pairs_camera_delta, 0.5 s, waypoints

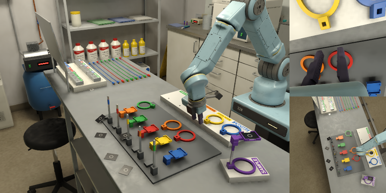R 222 96 1031, 22 81 54, 50 38 -78, 30. Base. Camera 612, -1 -90 -44

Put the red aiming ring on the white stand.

position x=-92 y=+45 z=-43 rotation rx=-0.1 ry=+0.3 rz=+0.6 | base forward=+0 left=+0 turn_left=+0.0
